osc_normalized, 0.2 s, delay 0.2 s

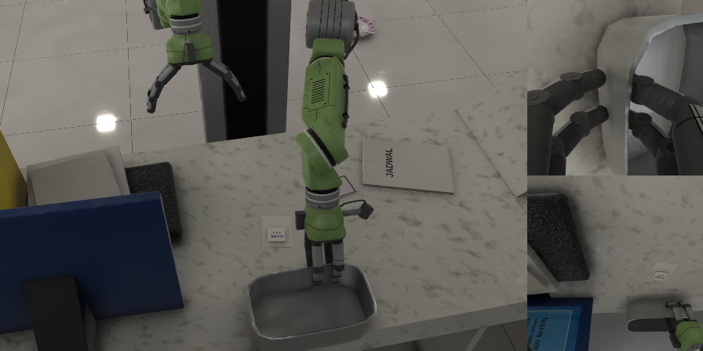R 379 -171 953, 34 1 -94, 0 100 1, 126, tips 18 -93 133, 18 93 134, -18 93 134, -18 -93 134. L 745 13 813, 42 -2 -91, 90 -6 42, 8, tips 18 8 147, 18 -16 146, -18 -13 147, -18 7 147. Camera 1248 -201 1663, -67 13 -73, 19 98 0

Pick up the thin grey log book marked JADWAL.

[0.000, 0.000, 0.000, 0.000, 0.000, 0.000, -1.00, 0.000, 0.000, 0.000, 0.000, 0.000, 0.000, 0.000, 0.000, 0.000, 0.000, 0.000, 0.000, -0.010, 0.001, 0.065, 0.000, 0.000, 0.000, 1.00, -0.001, -0.050, -0.034, 0.000, 0.070, -0.048, 0.000, 0.073, -0.052, 0.000, -0.071, -0.058]
